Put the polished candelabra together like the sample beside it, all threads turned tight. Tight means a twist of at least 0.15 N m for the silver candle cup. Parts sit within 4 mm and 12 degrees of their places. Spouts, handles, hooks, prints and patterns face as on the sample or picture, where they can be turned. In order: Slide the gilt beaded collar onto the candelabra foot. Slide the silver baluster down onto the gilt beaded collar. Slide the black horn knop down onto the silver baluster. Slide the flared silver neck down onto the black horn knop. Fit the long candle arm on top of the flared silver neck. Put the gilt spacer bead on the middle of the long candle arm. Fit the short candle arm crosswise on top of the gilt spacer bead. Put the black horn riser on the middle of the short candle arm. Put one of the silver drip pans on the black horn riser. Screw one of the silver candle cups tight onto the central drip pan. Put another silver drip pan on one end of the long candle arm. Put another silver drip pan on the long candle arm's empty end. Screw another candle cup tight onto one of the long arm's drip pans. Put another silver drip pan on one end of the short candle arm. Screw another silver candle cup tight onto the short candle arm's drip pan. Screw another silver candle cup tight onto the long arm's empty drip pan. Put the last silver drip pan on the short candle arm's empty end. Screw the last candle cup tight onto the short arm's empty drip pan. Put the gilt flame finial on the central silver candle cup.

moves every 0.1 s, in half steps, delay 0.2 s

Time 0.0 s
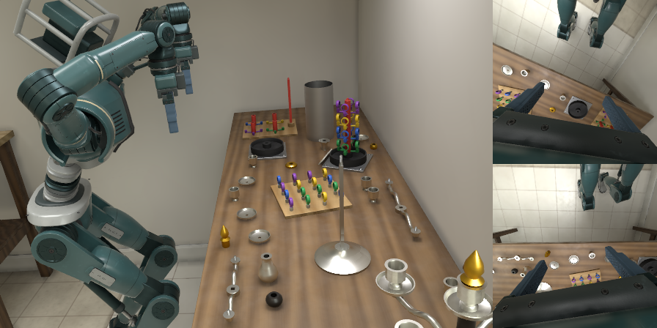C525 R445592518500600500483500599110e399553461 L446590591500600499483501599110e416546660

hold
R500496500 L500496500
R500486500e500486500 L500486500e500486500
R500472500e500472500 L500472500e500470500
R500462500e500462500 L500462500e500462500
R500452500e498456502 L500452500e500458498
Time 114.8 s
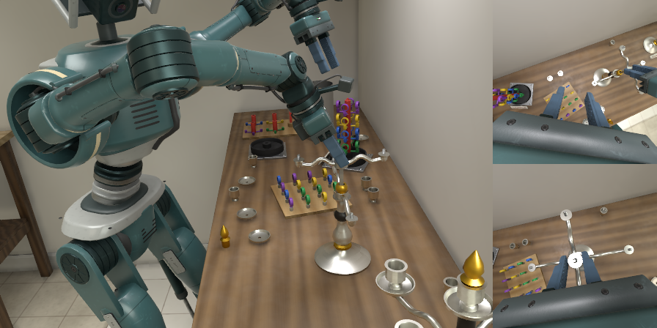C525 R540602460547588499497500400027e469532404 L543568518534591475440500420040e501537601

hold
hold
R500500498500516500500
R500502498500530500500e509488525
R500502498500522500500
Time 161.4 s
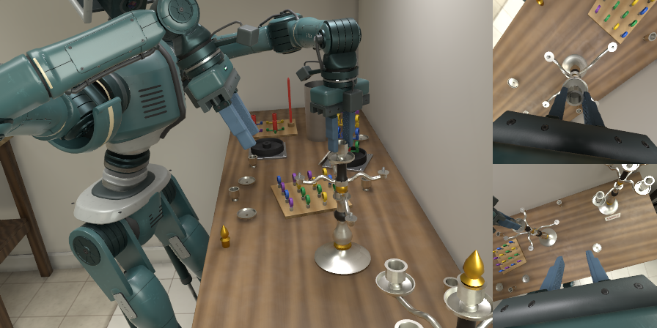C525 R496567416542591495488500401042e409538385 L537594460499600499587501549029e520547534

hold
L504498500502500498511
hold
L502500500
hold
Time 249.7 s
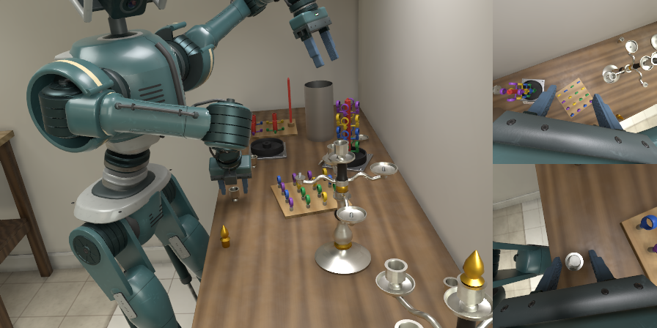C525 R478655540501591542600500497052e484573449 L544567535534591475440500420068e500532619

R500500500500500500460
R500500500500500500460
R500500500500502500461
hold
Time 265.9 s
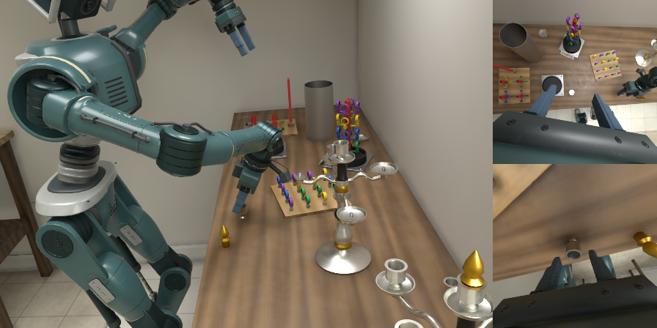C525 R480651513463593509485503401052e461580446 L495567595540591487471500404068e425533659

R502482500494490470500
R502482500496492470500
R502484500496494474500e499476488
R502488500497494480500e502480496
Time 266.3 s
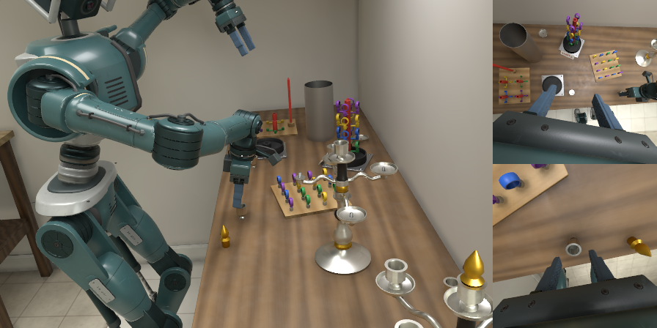C525 R480647513486599503493502400052e460575443 L495567595540591487471500404068e425533659

R500492500497496486500
hold
hold
hold
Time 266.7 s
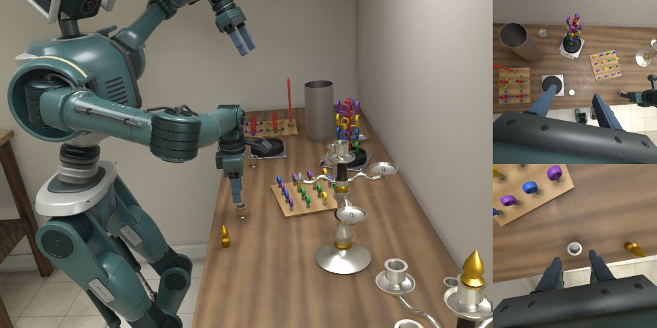C525 R481644513500600500497500400052e461572442 L495567595540591487471500404068e425533659

hold
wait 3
R506522500
R512540499
R508540500
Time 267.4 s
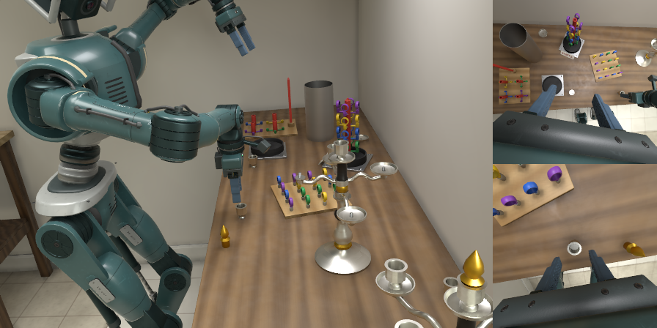C525 R481645513500600501497501400052e461573443 L495567595540591487471500404068e425533659

R504532500
R502526500
R500518500
R498510500
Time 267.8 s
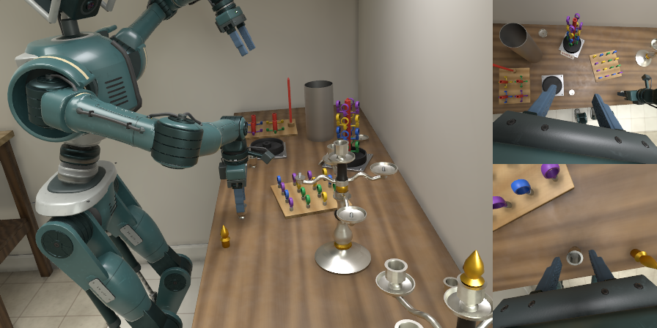C525 R482653513500600500497500400052e460577444 L495567595540591487471500404068e425533659

hold
hold
hold
R502500500500500500460
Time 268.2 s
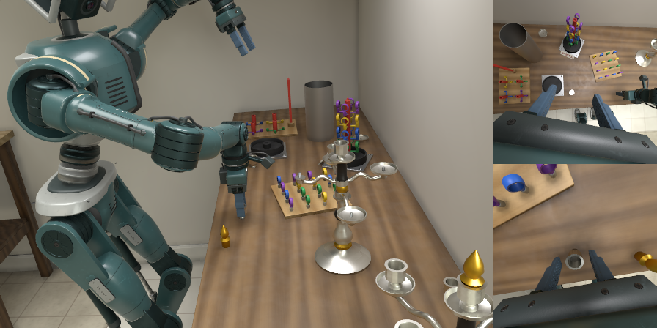C525 R482655513500600500497500400052e460578444 L495567595540591487471500404068e425533659

R502500500500500500460
R500500502500500500460
R500500500500500500462
R500500500
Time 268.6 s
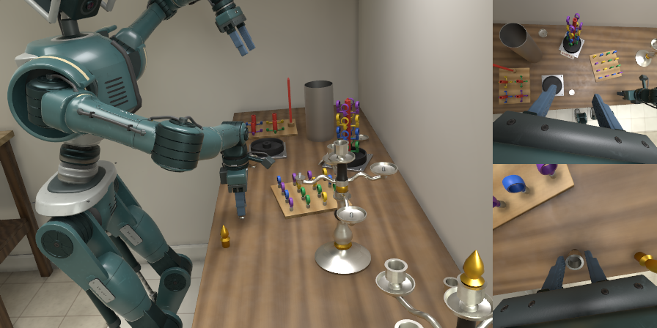C525 R482655513500600500497500400030e460578445 L495567595540591487471500404068e425533659

hold
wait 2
R502472498
R506442496500498500500
R512432491498492498500
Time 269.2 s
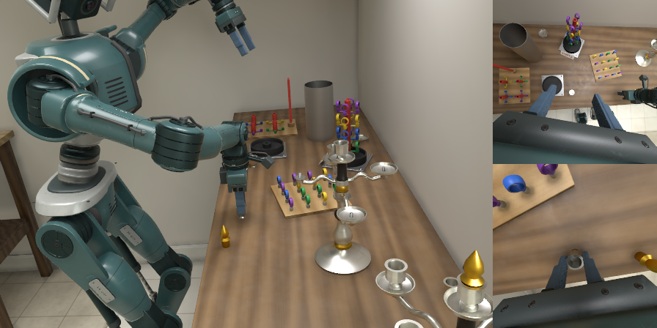C525 R482655513499600500497500400028e460577444 L495567595540591487471500404068e425533659

R517432489498486498500
R525424485500478500500
R531416480500470500500
R535410476500468500500e497446488
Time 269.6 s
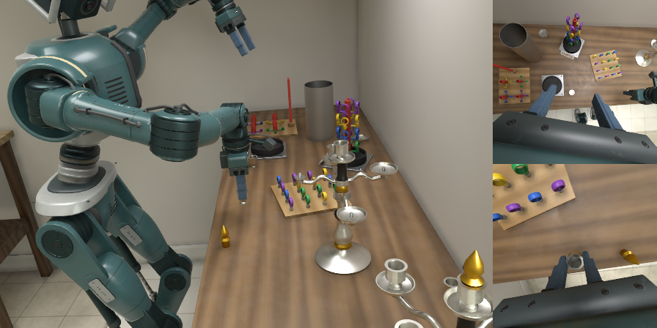C525 R485639511501600500505500400028e460568441 L495567595540591487471500404068e425533659

R537406476500466500500
R537404478498464500500
R537404478498464500500
R539404478500466500500
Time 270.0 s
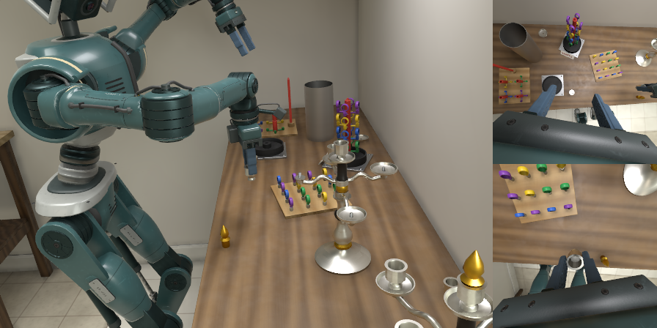C525 R493619506500600500530500405028e459557439 L495567595540591487471500404068e425533659

R539406476500466498500
R539406476498464498500
R537406478498464500500
R537404478500464500500
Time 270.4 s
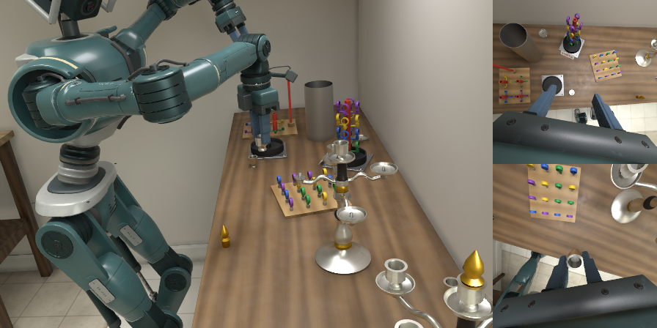C525 R501597501500600500554500416028e459548440 L495567595540591487471500404068e425533659

R537404478500466498500
R535408478498466498500e500448526
R533416480498468500500e494440528
R527436482498476500500e494448526
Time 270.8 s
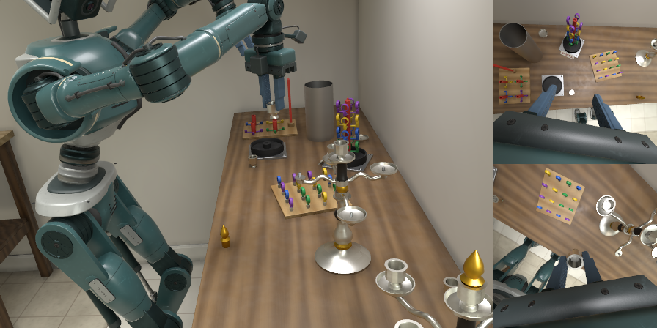C525 R509576496500600500575500434028e459539444 L495567595540591487471500404068e425533659

R517458489500484498500e495464518
R510478495e497480510
R504494498500498500500
R500500500
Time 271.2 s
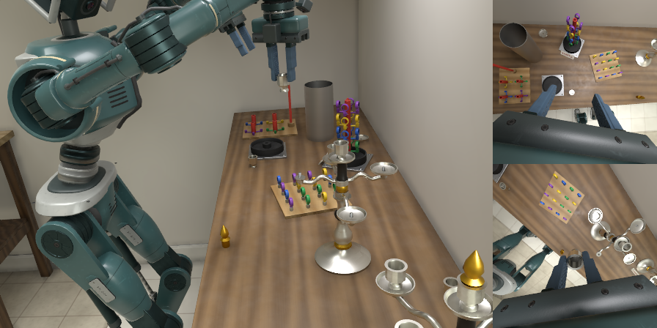C525 R514563493500600500585500447028e458530448 L495567595540591487471500404068e425533659

hold
B501499500
B505496500
B513491500
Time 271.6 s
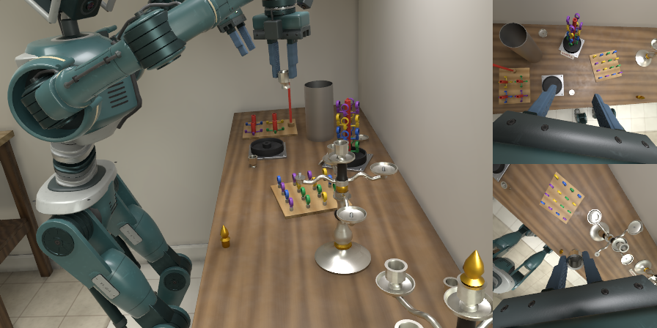C525 R515563493500600500585500447028e458530449 L495567595540591487471500404068e425533659

B522484500
B529478500
B535473500
B540469500
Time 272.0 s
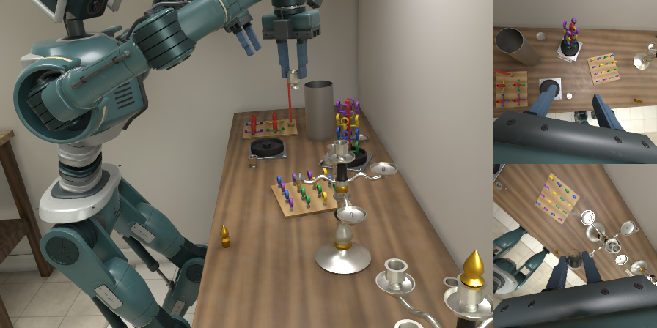C525 R523563486500600500585500447028e466530442 L503567589540591487471500404068e433533652

B543467500
B544467500
B542468500
B539471501
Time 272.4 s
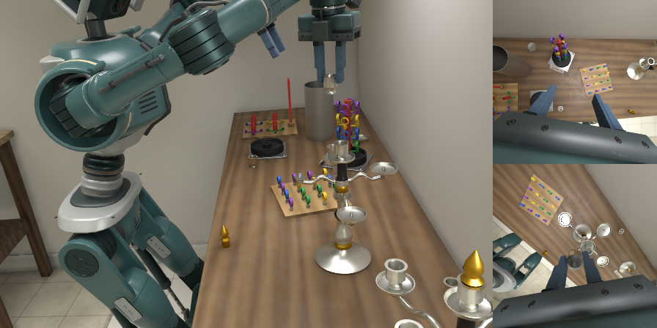C525 R541563471500600500585500447028e484530427 L522567573540591487471500404068e452533637

B534475501
B527480500
B519485500
B510492500
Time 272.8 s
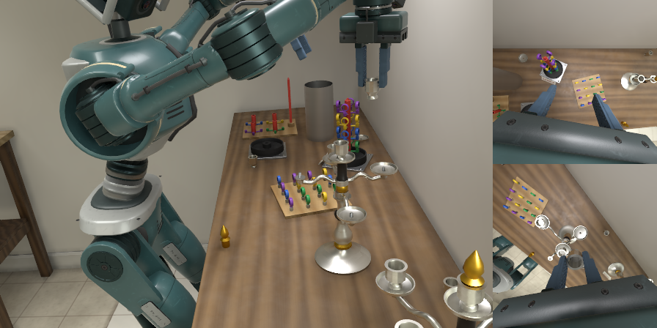C525 R557563459500600500585500447028e500530415 L537567561540591488471500404068e466533625

hold
hold
hold
hold
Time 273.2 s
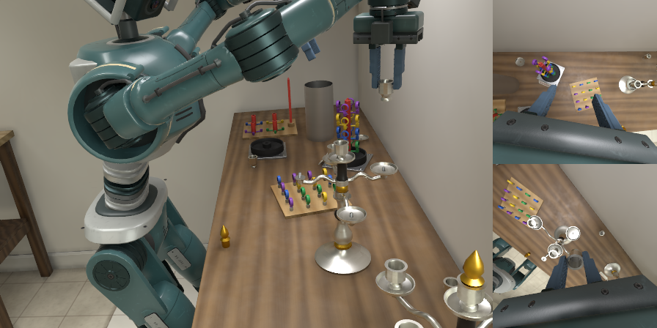C525 R559563457500600500585500447028e502530413 L539567560540591487471500404068e469533623

hold
hold
hold
R500532500
R500566498
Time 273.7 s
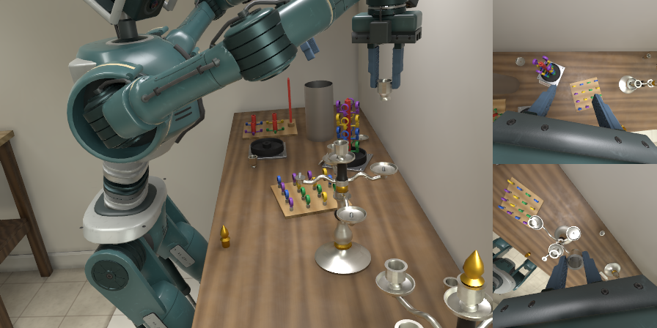C525 R559563457500600500585500447028e502530413 L539567560540591487471500404068e469533623

R498584496
R498590498
R498590500
R498584500
